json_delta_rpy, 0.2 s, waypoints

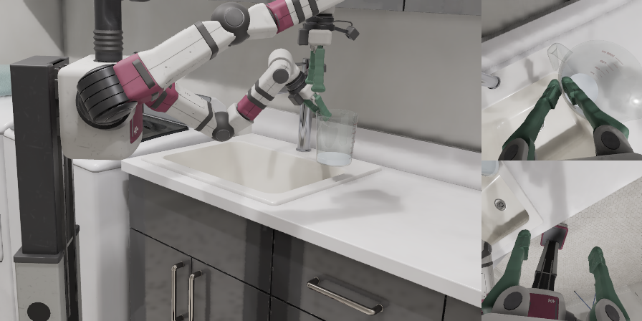R 521 4 1281, 0 0 -100, 0 -100 0, 100. L 602 357 1135, 66 19 -73, 44 -88 17, 3. Camera 330 -1404 1487, 2 96 -27, 100 -1 3

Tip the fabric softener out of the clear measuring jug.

{"right": {"position": {"x": 0.5, "y": -0.7, "z": -0.1}, "rotation": {"roll": 0.0, "pitch": -0.1, "yaw": 0.0}}, "left": {"position": {"x": -91.7, "y": 16.8, "z": -23.1}, "rotation": {"roll": 1.5, "pitch": 0.6, "yaw": 2.8}, "grip": 0.00}}
